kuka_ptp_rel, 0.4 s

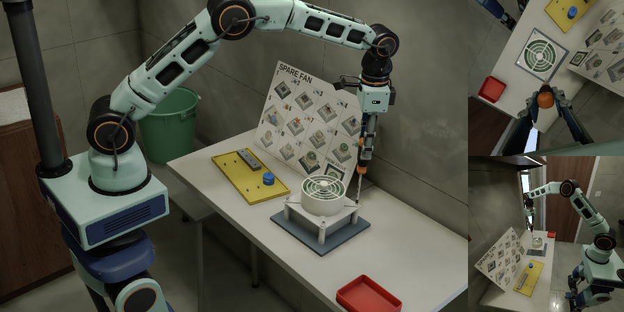R joints 29 43 2 66 -2 70 14, 573 -287 256, 1 -1 -100, 66 76 0, 31. Torso joints 445. Base. Camera -381 -992 955, 51 67 -54, 80 -61 0

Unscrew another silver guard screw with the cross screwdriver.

PTP_REL {A1 5.74, A2 0.72, A3 10.24, A4 -0.28, A5 -7.16, A6 0.72, A7 -47.42}
GRIP(0.0)
